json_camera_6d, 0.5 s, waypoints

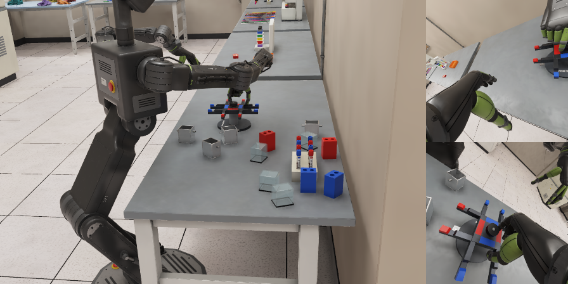R 115 -174 2107, 4 93 37, -95 -8 30, 35, tips 15 13 124, 14 83 125, 6 44 74, -10 40 66, -22 39 59. L -114 -314 2236, 5 92 38, -84 24 -48, 96, tips 15 12 123, 21 -106 124, 4 -106 125, -13 -107 122, -28 -104 102. Base. Camera 1606, -5 -92 -38
{"right": {"position": [0.115, -0.174, 2.107], "rotation": [-0.304, 0.368, -0.879, -0.952, -0.080, 0.296], "gripper": 0.035, "thumb": [0.015, 0.013, 0.124], "index": [0.014, 0.083, 0.125], "middle": [0.006, 0.044, 0.074], "ring": [-0.010, 0.040, 0.066], "little": [-0.022, 0.039, 0.059]}, "left": {"position": [-0.114, -0.314, 2.236], "rotation": [0.540, 0.294, -0.789, -0.840, 0.244, -0.484], "gripper": 0.096, "thumb": [0.015, 0.012, 0.123], "index": [0.021, -0.106, 0.124], "middle": [0.004, -0.106, 0.125], "ring": [-0.013, -0.107, 0.122], "little": [-0.028, -0.104, 0.102]}, "base": [0.000, 0.000, 0.000]}

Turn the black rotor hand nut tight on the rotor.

{"right": {"position": [0.146, -0.170, 2.094], "rotation": [-0.304, 0.369, -0.878, -0.952, -0.077, 0.297], "gripper": 0.032, "thumb": [0.015, 0.014, 0.124], "index": [0.015, 0.078, 0.125], "middle": [0.006, 0.044, 0.074], "ring": [-0.010, 0.040, 0.066], "little": [-0.021, 0.039, 0.059]}, "left": {"position": [-0.113, -0.314, 2.236], "rotation": [0.540, 0.293, -0.789, -0.840, 0.244, -0.484], "gripper": 0.096, "thumb": [0.015, 0.012, 0.123], "index": [0.021, -0.106, 0.124], "middle": [0.004, -0.106, 0.125], "ring": [-0.013, -0.107, 0.122], "little": [-0.028, -0.104, 0.102]}, "base": [0.000, 0.000, 0.000]}
